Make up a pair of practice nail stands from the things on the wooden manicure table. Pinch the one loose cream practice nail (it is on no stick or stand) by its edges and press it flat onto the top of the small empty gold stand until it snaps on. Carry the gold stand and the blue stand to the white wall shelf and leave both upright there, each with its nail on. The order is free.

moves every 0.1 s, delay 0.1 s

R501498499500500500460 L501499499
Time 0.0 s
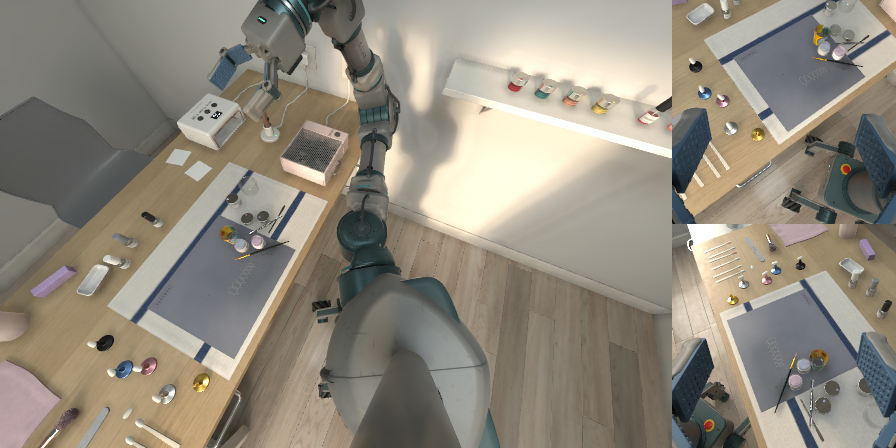C564 R460557330436546439433505574096e529602380 L434550209469564570589494546096e470579126 E403565

R499501495501500500460
R494506488501499499460
R488513478502498499460
R481519469503497498465
R477523464504497497500
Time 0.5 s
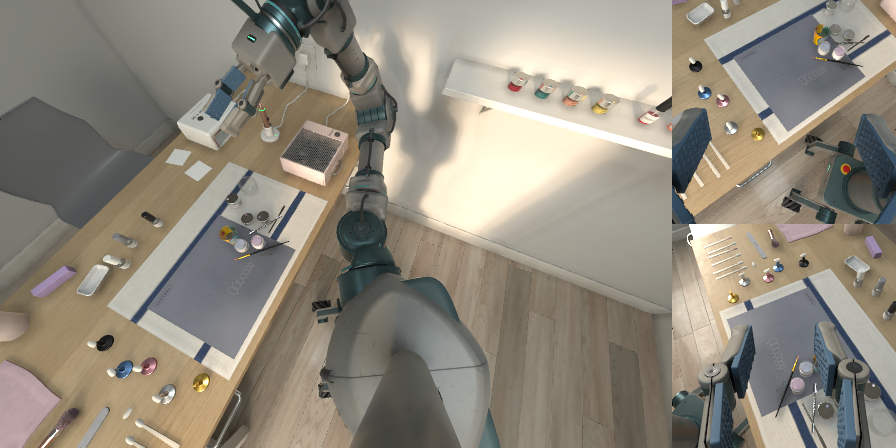C564 R456562324437549439432504573037e527601380 L433551209469565570589494546096e470579126 E403565

R476525461505497497500
R476526460505496498500
R476526460504496498500 L502498499
R475526461504496497500e416526491
R475526460504496497500e410527482
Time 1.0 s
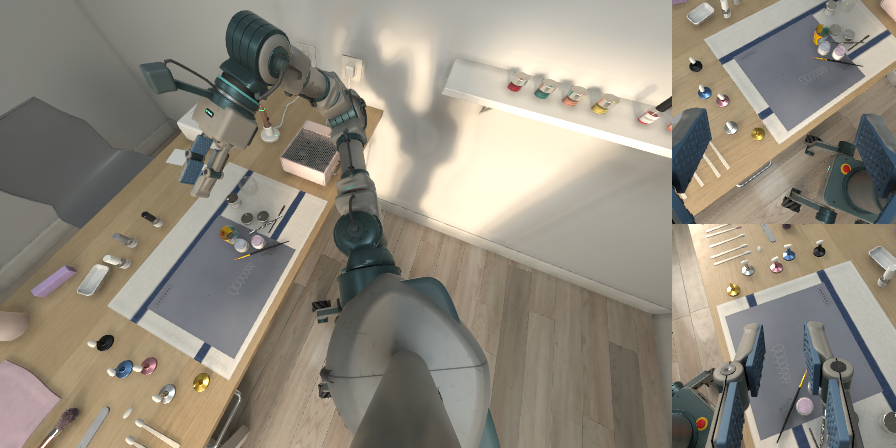C564 R442576304445558440427502569028e508602381 L433550209469565570589494546096e470579126 E403565

R475525459504497498500e428520477
R476525459505497498500e442512475
R476525460505497498500e451510474
R476525460504496498500
R475527460504496497500
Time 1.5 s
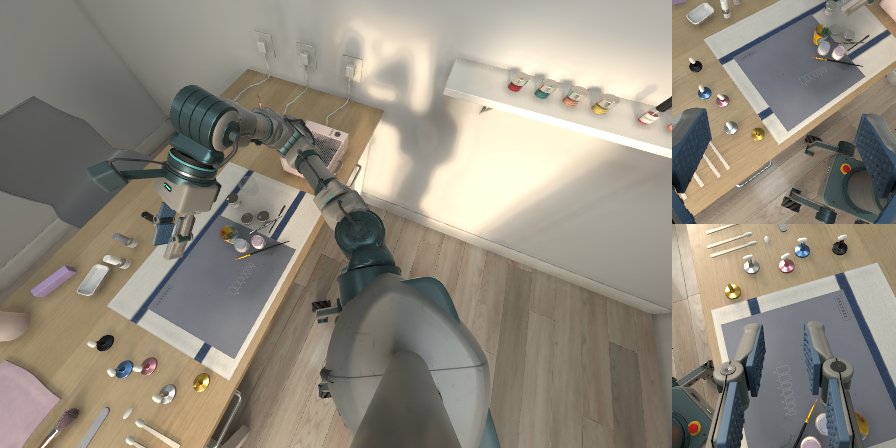C564 R428591282452565442423500564028e470612369 L434550209469565570589494546096e471578126 E403565

R475526461505497497500
R476526461505497498500
R476526461504497498500
R475526462504497498500
R474526462504497498500
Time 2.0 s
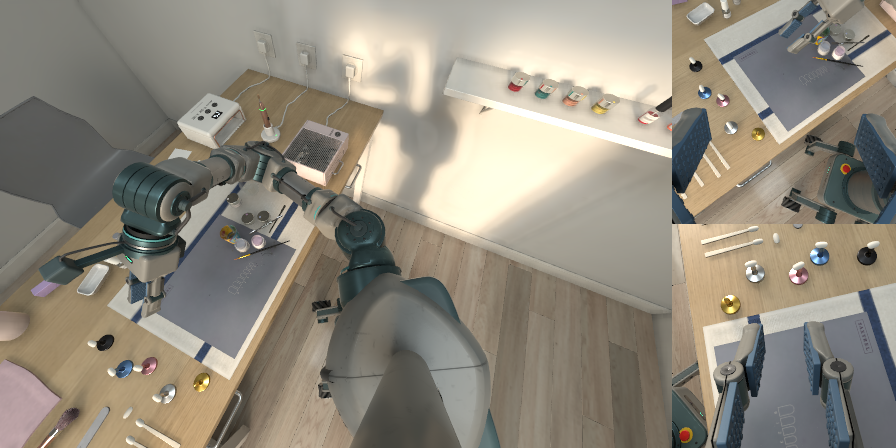C564 R414606261460572444419500558028e451617353 L434550210469565570589494546096e471578127 E403565

R475526462504497498500
R475527462504497497500
R474527462505497498500
R474526462504497498500
R474526462504497498500
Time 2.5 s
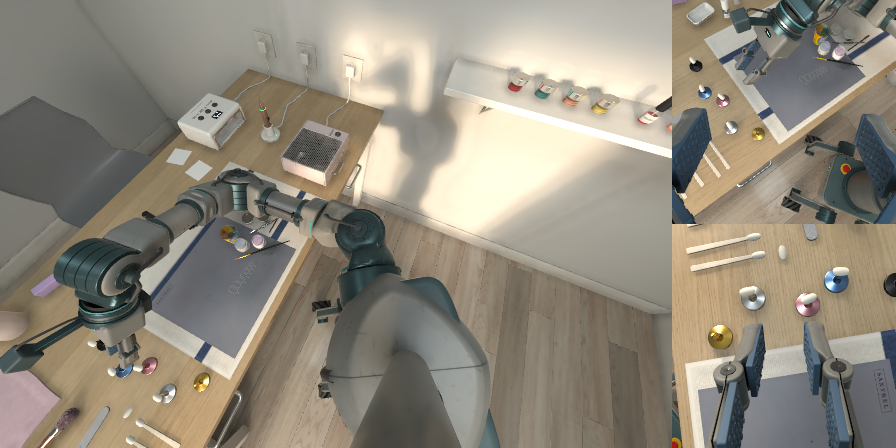C564 R400620241467579449415499553028e439621334 L434550210469565570589494546096e471578127 E403565

R474527463504497498500
R474527463504497498500
R474526463504497498500
R476527466504497498500
R479530470503498499500
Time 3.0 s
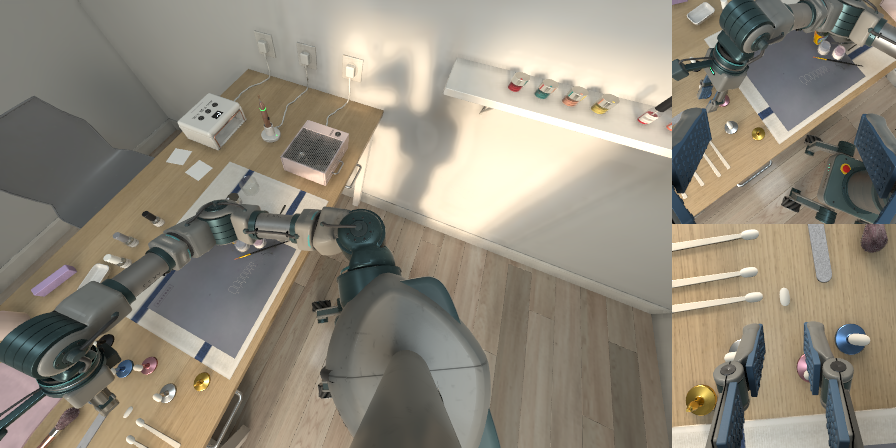C564 R386635220475585453412500547028e432623312 L434550210469564570589494546096e471578127 E403565

R484533479502499500500
R490536488
R495533494
R497525498499500500500
R498515500
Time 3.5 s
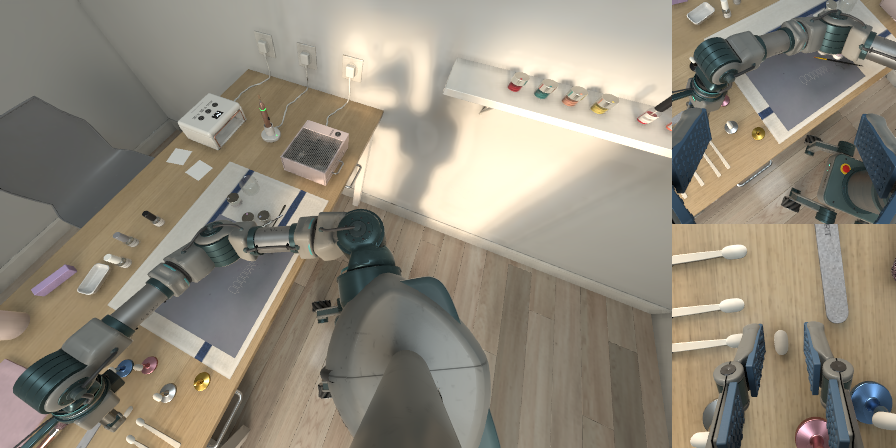C564 R380653210477587456411500545028e431628300 L434550210469564570589494546096e471578127 E403565

hold
hold
hold
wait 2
R501498502
R501497503
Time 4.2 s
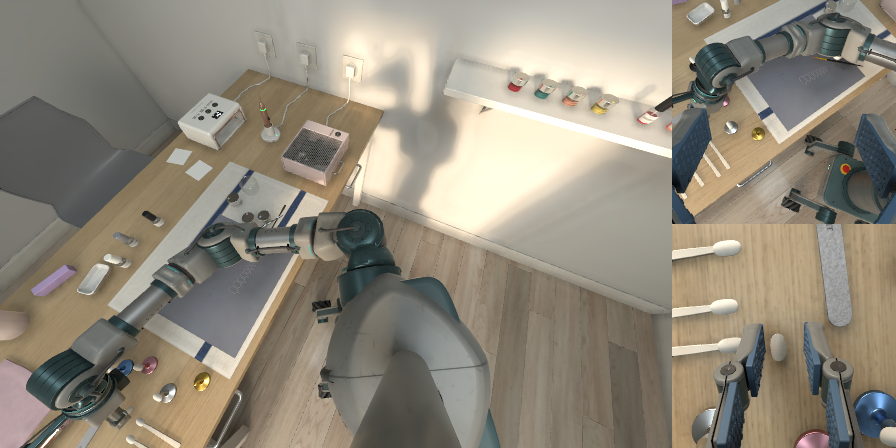C564 R379656210477586455411500545028e432630300 L434550210469564570589494546096e471578127 E403565

hold
hold
hold
R502499500500500500492
R503500500500499500500
R504501499500498500500
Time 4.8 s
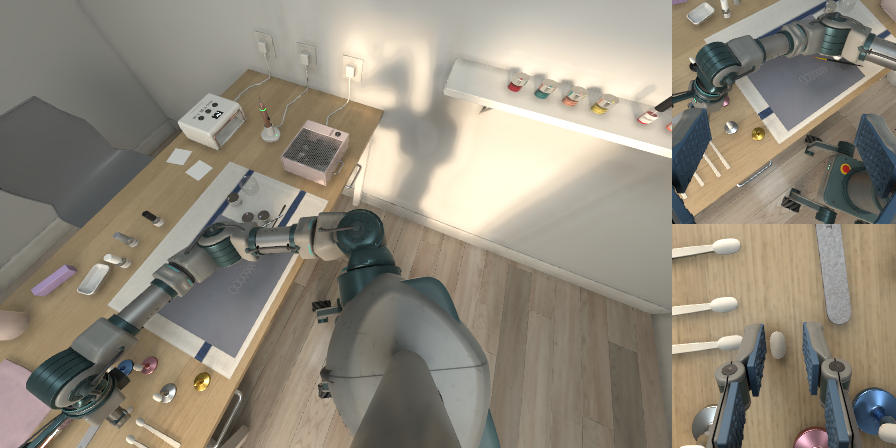C564 R380656210477586455411500545021e432630301 L434550210469564570589494546096e471578127 E403565

R503501499500497500500
R503501499
R503502500500498500500
R502502500
R501503501
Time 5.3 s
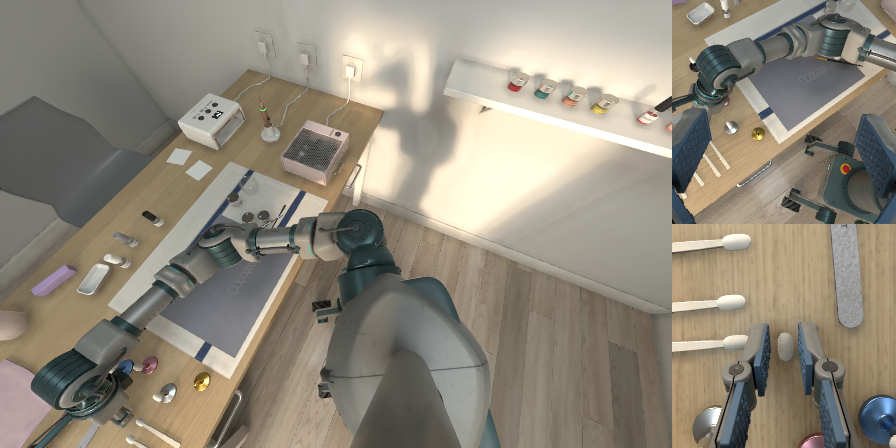C564 R381657209479587454409500541020e432631300 L434550210469564570589494546096e471578127 E403565

R501503501
R501503502
R501503501
R501503501
R501498501
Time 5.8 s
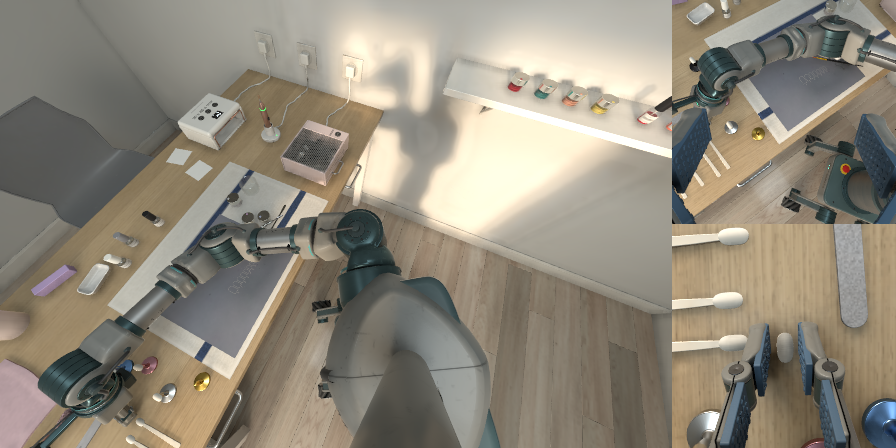C564 R381660209479587454409500541020e432632300 L434550210469564570589494546096e471578127 E403565

hold
hold
hold
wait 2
R501498501499500500490
hold
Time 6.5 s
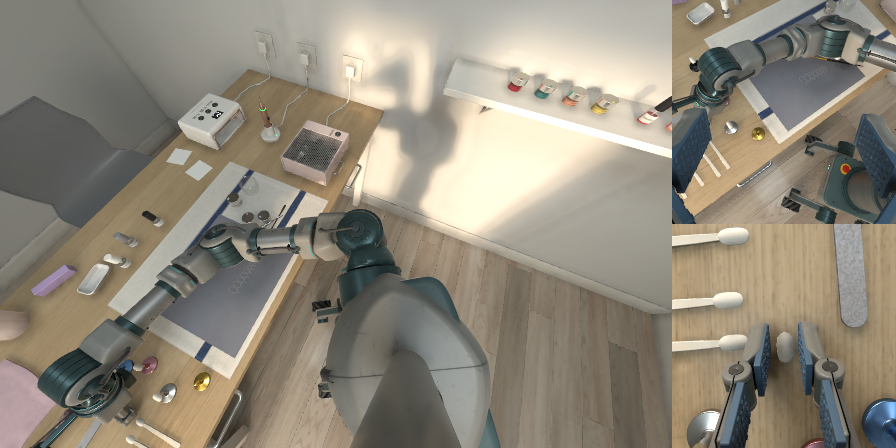C564 R381659209480587454409500541020e432632301 L434550210469564570589493546096e471578127 E403565

hold
R501499500500500501497
hold
R501498501500500500500
hold
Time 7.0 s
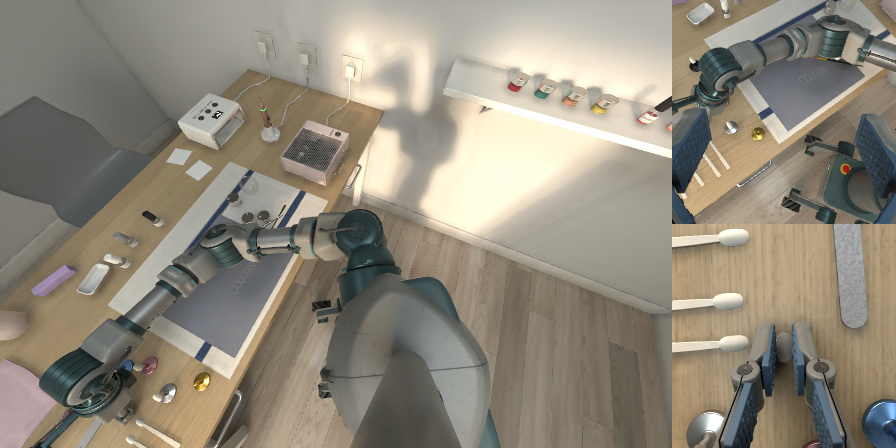C564 R381659209479586454409500541011e432633301 L434550210469564570589494546096e471578127 E403565

hold
hold
R501490501
R501480501
R503470502
R507466504
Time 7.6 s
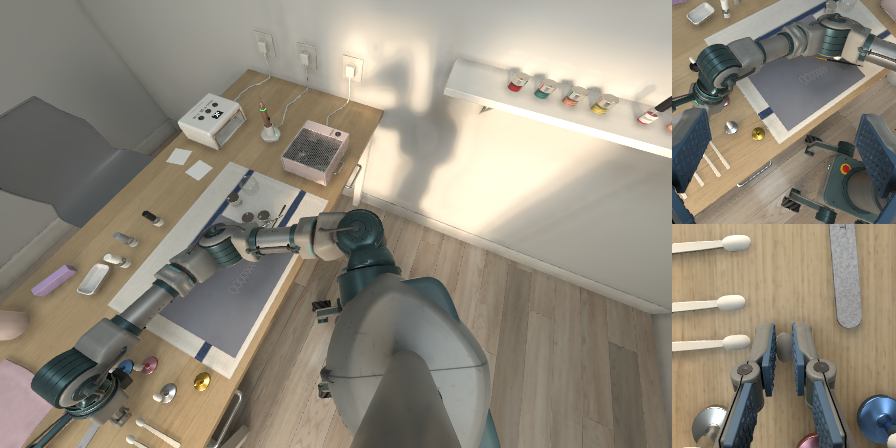C564 R381656209479586454409500541011e432631301 L434550210469564570589493546096e471578127 E403565

R515475509
R523487513500501500500
R528496516
R529499517500501499500
R529500517500502499500
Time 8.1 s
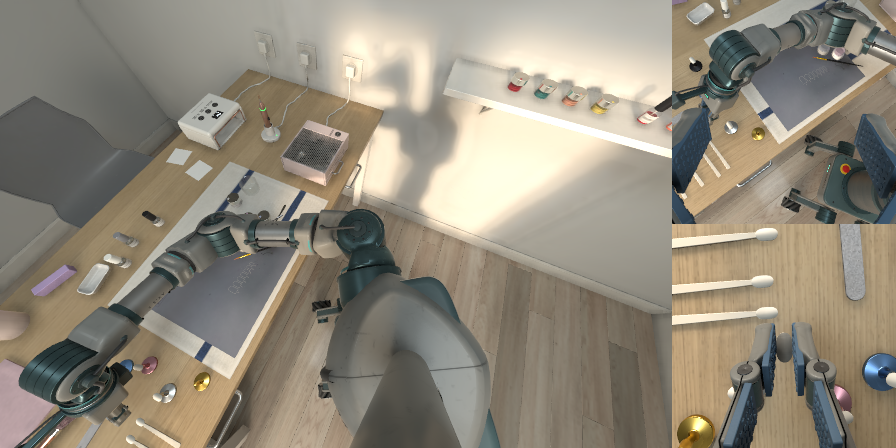C564 R390646214478586454409499542011e432628307 L434550210469564570589493546096e471578127 E403565

R528500517
R528501516
R528501516500501499500
R524500514
R518499511
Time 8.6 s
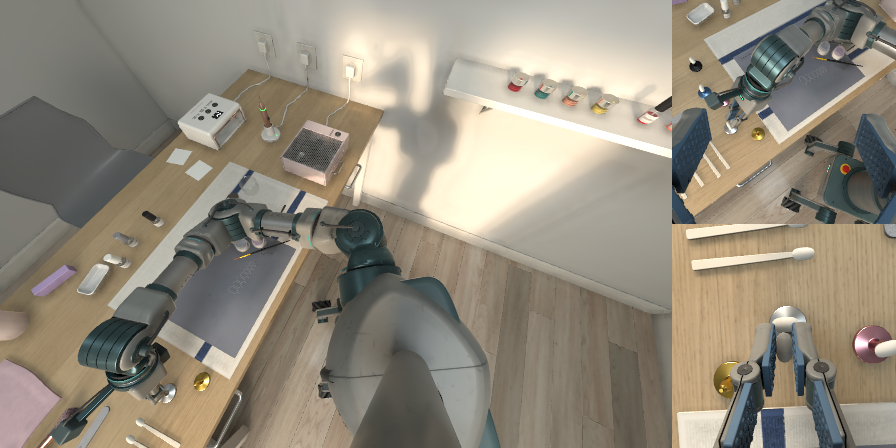C564 R405646223477586455410500545011e435631318 L434550210469564570589493546096e471578127 E403565

R510499506
hold
hold
hold
hold
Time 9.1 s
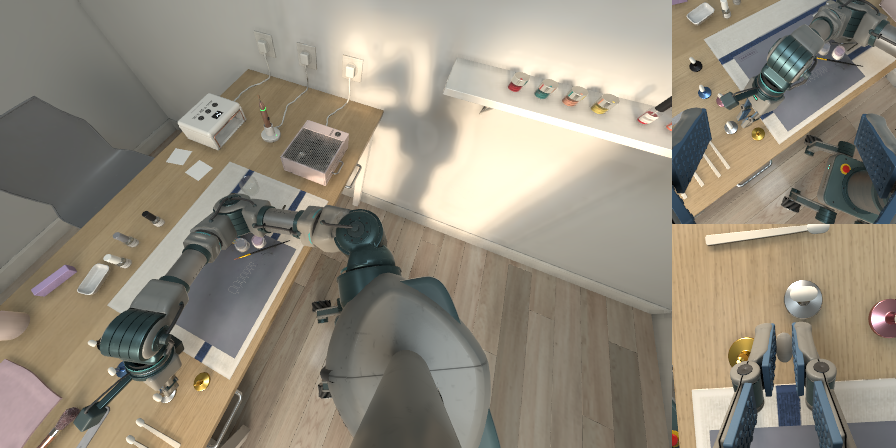C564 R409646225477586455411500545011e436631321 L434550210469564570589494546096e471578127 E403565

hold
hold
R502499500
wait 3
R505499497
R510499494
R514500492
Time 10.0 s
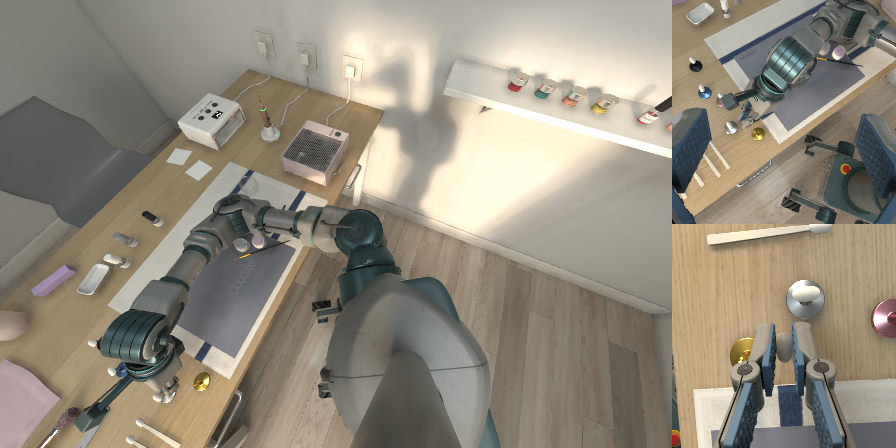C564 R410647225478586455411500545011e436632321 L434550210469564570589494546096e471578127 E403565

R515500491
R514500491
R511500493
R506499497
R503499499
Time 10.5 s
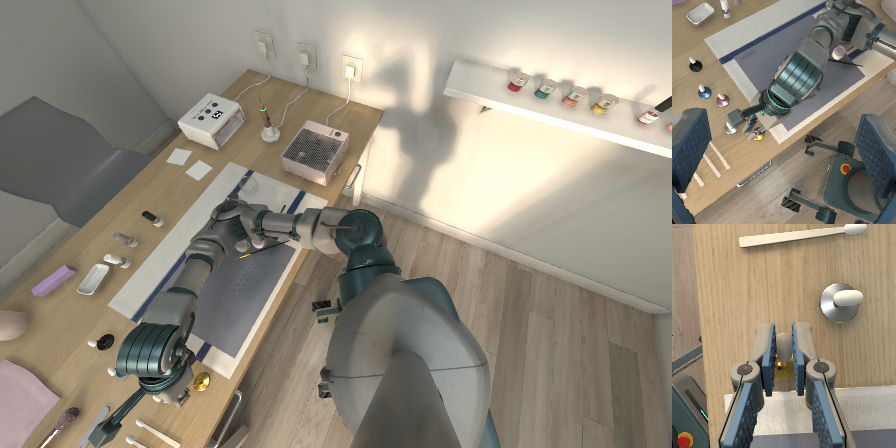C564 R416647220477586455411500545011e435632317 L434550210469564570589494546096e471578127 E403565

hold
hold
R501498501500501500494
R502499503500501500494
R503499504500500500494
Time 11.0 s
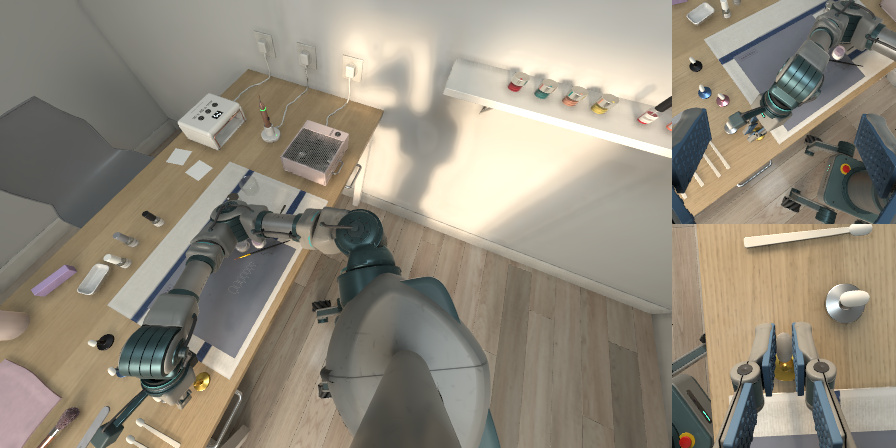C564 R417648220477586455411500545011e435632317 L434550210469564570589494546096e471578127 E403565

R503499505
R503499505
R503500505
R503500505
R503499505
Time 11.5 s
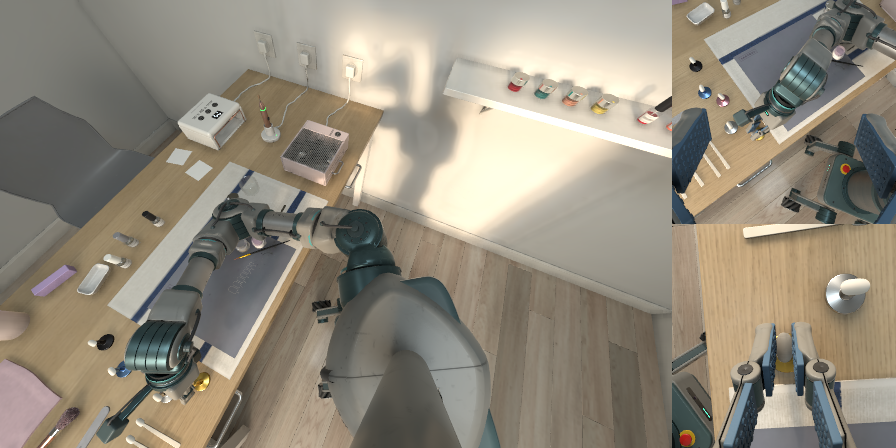C564 R418648222477586455411500545010e435633319 L434550210469564570589494546096e471578127 E403565

R503499505
R503500504
R502501503
R501502502
R501502502
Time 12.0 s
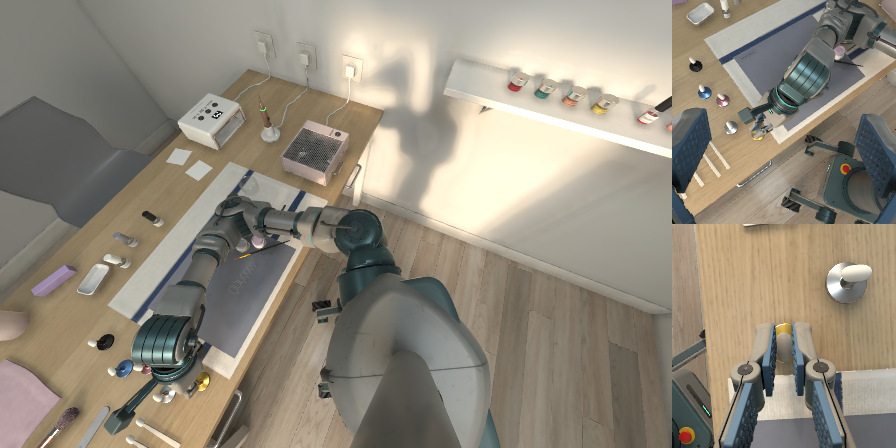C564 R419649224477586455411500545010e436633321 L434550210469564570589494546096e471578127 E403565

R501502501
R501502500
R501502500
R501499501
hold
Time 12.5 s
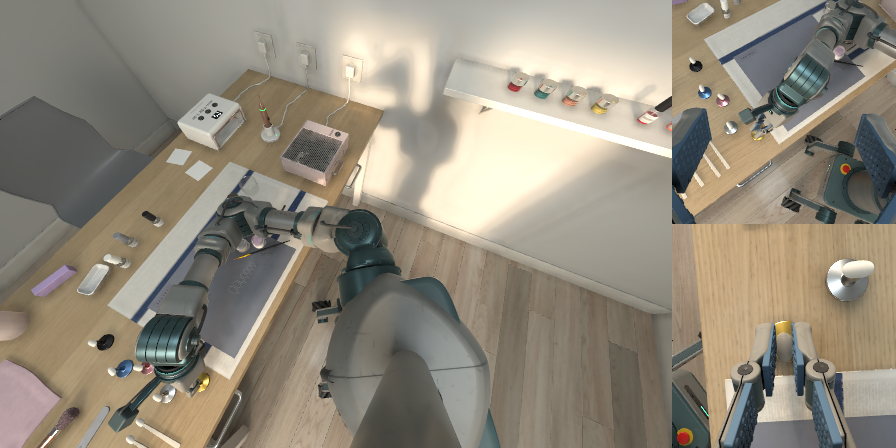C564 R419650224477586455411500545010e436634321 L434550210469564570589494546096e471578127 E403565

hold
R501498500
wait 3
R501499501
hold
R501499502
hold
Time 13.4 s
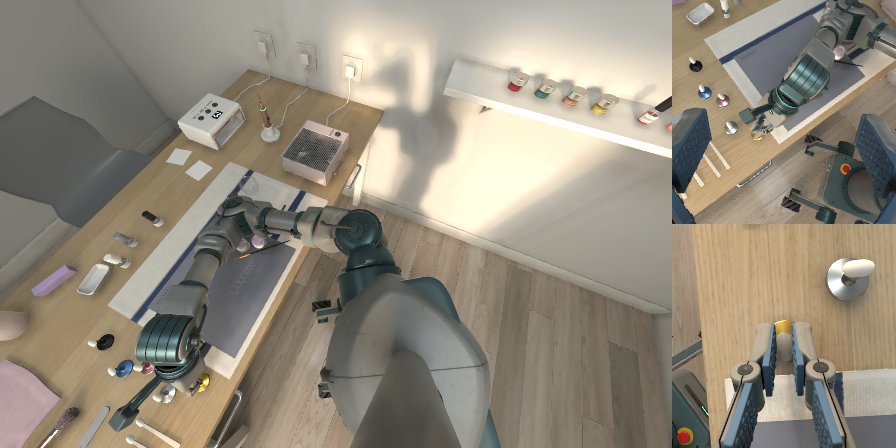C564 R419650224477586455411500545010e437634322 L434550210469564570589494546096e471578127 E403565

hold
R502498501
hold
R501499501
R501500501
hold
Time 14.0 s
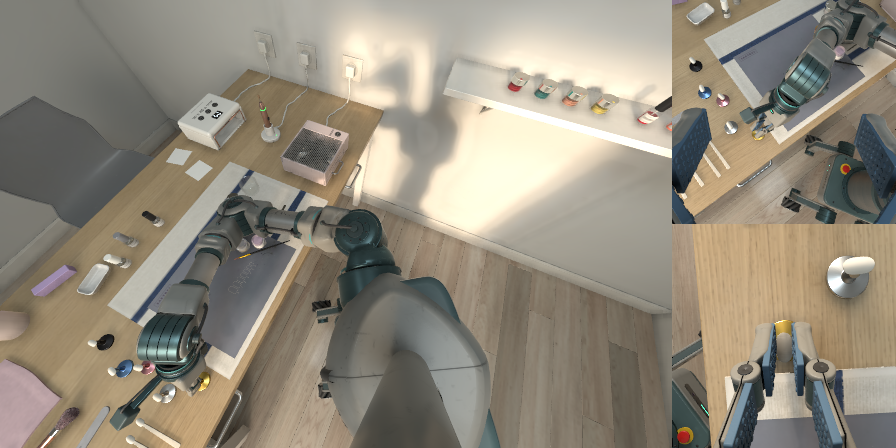C564 R419650225477586455411500545010e437634322 L434550210469564570589494546096e471578127 E403565

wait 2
R501500501
R501501501
R501502501
R501504501
R501505501
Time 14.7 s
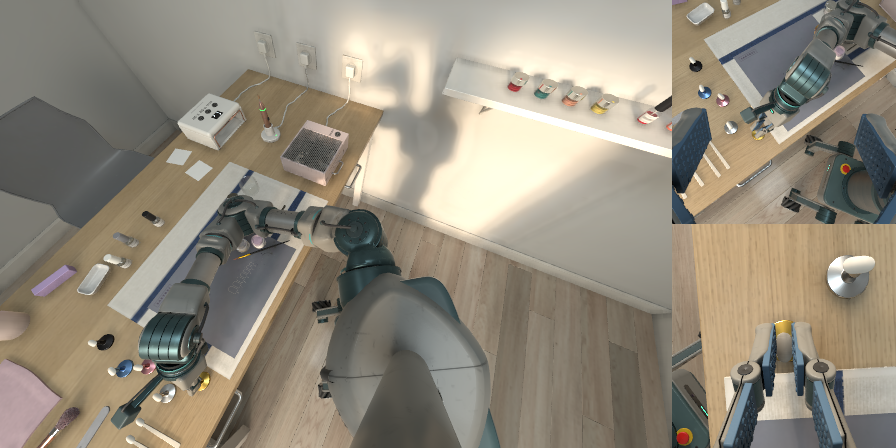C564 R419651225477586455411500545010e437635322 L434550210469564570589494546096e471578127 E403565

R501507501
R501508501
R501508500
hold
hold
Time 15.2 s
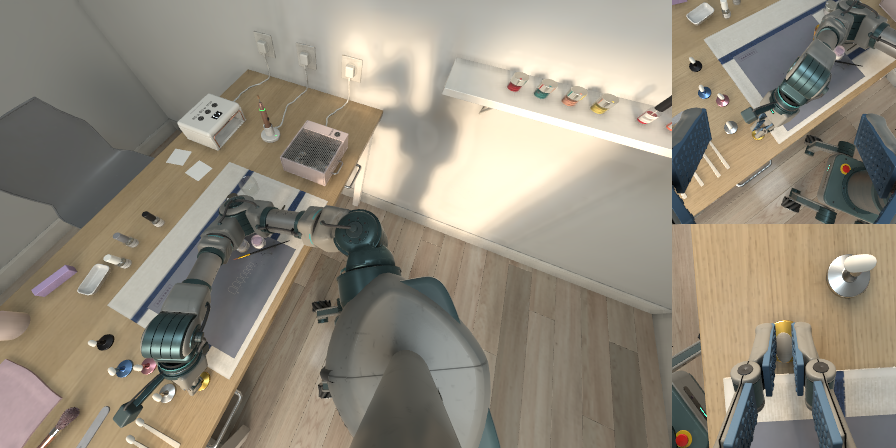C564 R419651225477586454411500545010e437636323 L434550210469564570589494546096e470579127 E403565

R500503500
R501499501501500500538
R501499501501500500500
hold
R501497500
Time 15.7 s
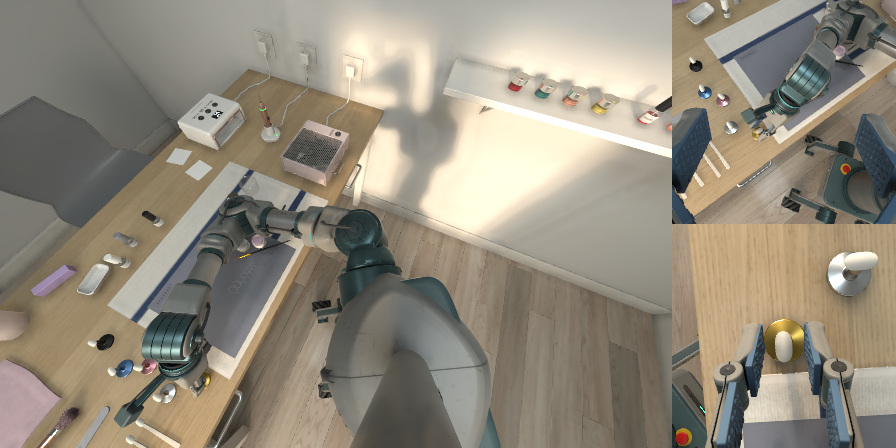C564 R420652225477586455411500545037e437635322 L434550210469564570589493546096e471578127 E403565

hold
hold
hold
R501503501
R501509501
R501513501
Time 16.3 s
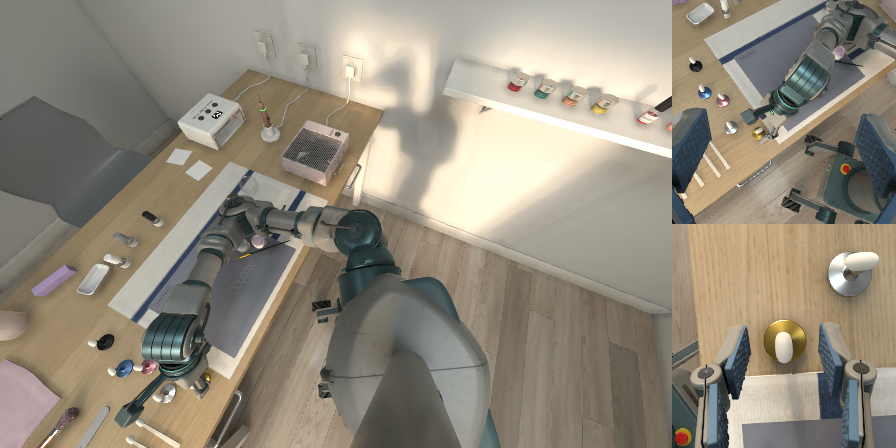C564 R419653225477586455411500545049e437635322 L434550210469564570589494546096e471578127 E403565

R501514500
R501514500
R500510501
R501505502
hold
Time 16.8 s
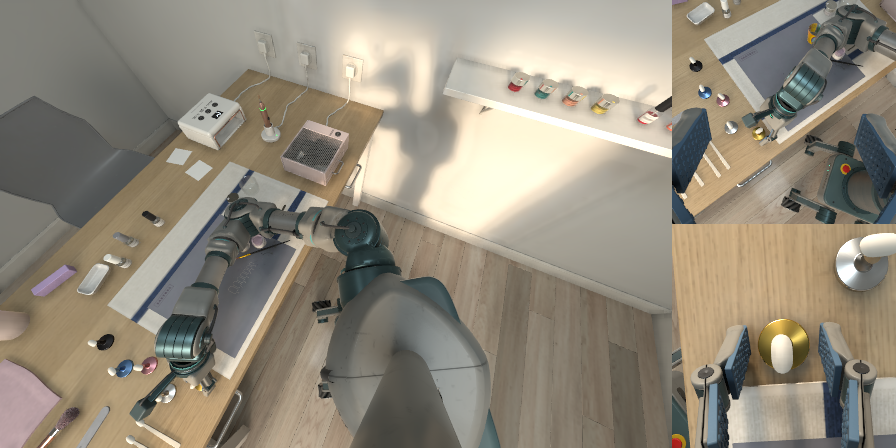C564 R420660225477586455411500545049e439640323 L434550210469564570589493546096e471578127 E403565

hold
R501499500500500500460
R501499500500500500460
R501499500500500500460
R501500500500500500461
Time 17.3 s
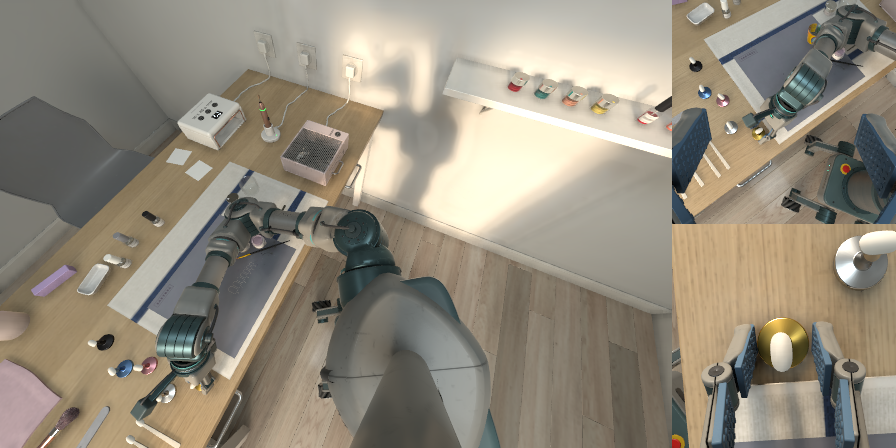C564 R419660225477586455411500545037e439640324 L434550210469564570589494546096e471578127 E403565

hold
hold
hold
hold
R501492500
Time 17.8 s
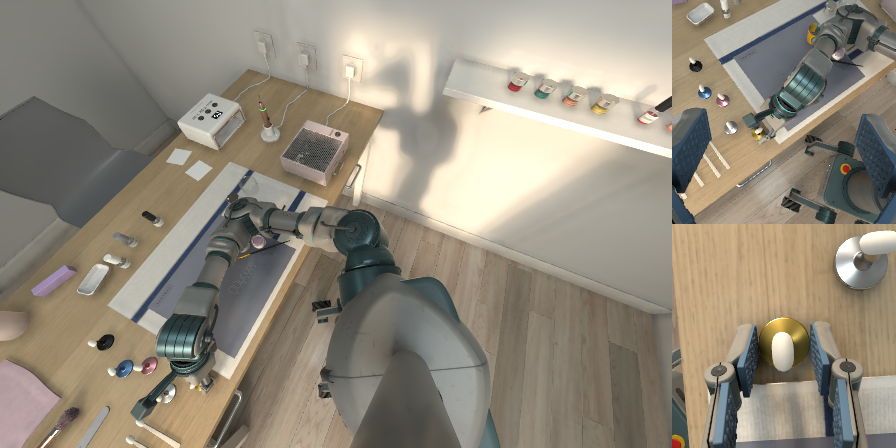C564 R419660225477586455411500545036e439640324 L434550210469564570589494546096e471578127 E403565

R501482500
R501467500
R501457501
R501451503
R501450507500501499500
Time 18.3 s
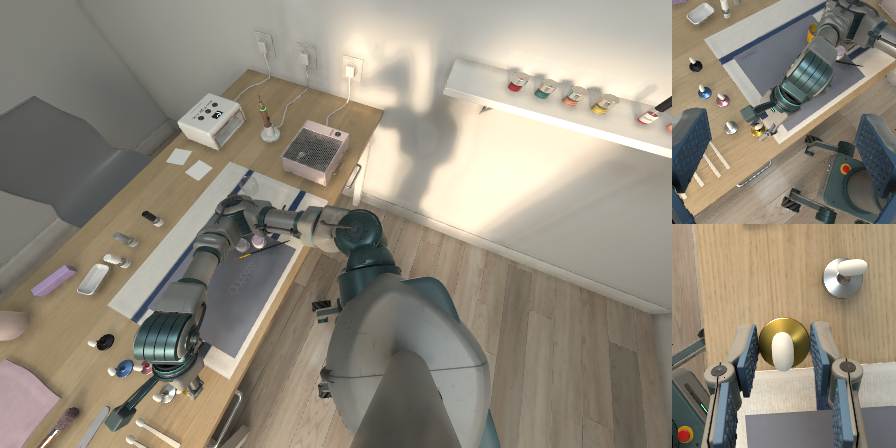C564 R420645225477586455411499545036e436633322 L434550210469564570589494546096e471578127 E403565

R501451514500506499500
R501453520500511500500
R502454524500513500500
R502456527500513500500e502465513
R501456528501514500500e506456521
